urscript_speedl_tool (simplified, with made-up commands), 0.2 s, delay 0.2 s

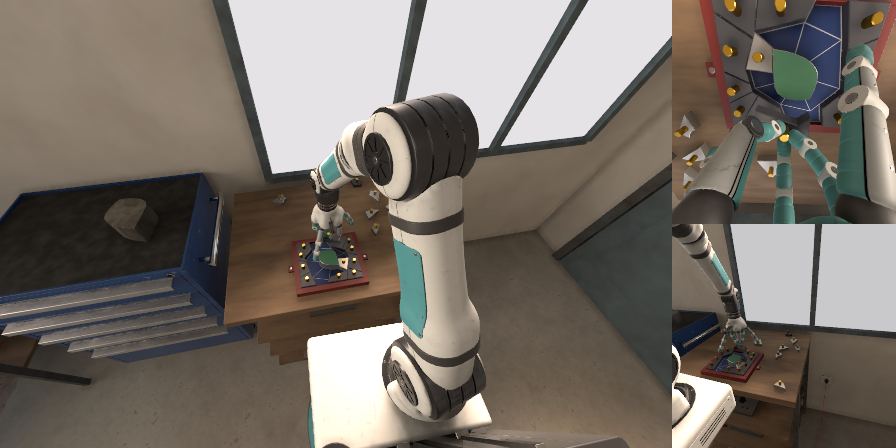R -24 705 508, 1 100 0, -76 0 65, 7, tips 0 -11 146, 100 -33 140, 7 9 146, -7 9 146, -90 -30 145. Base. Camera 804, 0 79 62, 100 0 0

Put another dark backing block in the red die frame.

speedl(in_tool([0.012, 0.029, 0.051, 0.00, 0.01, -0.15]), a=5)
rq_move(255)
set_thumb([0.000, 0.000, 0.000])
set_index([0.000, 0.000, 0.000])
set_middle([0.000, 0.000, 0.000])
set_ring([0.000, 0.000, 0.000])
set_little([0.000, 0.000, 0.000])
set_base([0.000, 0.000, 0.00])
